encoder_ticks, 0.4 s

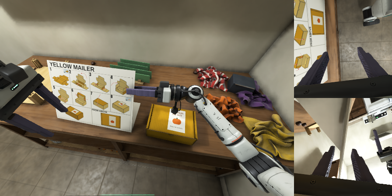R joints 29 21 -34 93 -75 50 -36, 495 68 193, 16 99 -6, -85 16 51, 44. L joints 118 79 -102 129 106 -92 -41, 331 296 216, 3 -10 -99, -100 4 -3, 77. Torso joints 379. Base. Head 0 49. Camera 148 0 535, 66 0 -75, 0 -100 0
2373,2285,1664,3109,1192,2619,1642,44,3387,2942,882,3521,3254,997,1579,77,379,0,0,2048,2049,2602

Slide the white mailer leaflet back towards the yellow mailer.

2343,2358,1720,3146,1253,2664,1627,84,3387,2942,882,3521,3253,997,1579,77,379,0,0,2048,2050,2602
